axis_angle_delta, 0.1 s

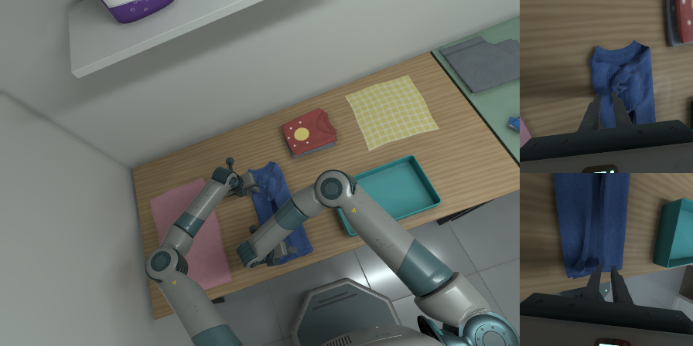R 424 96 59, 0 -42 -91, -11 -90 42, 22. L 714 162 43, 5 -21 -98, -5 -98 21, 25. Base. Camera 261 29 1207, 41 6 -91, -30 -93 -20

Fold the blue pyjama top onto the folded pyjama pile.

right position: -0.1 -1.7 1.0; rotation: 0.63 -0.30 -0.72 10.5
left position: -2.2 0.7 2.6; rotation: 0.36 -0.22 -0.91 8.9
base: 0.0 0.0 0.0
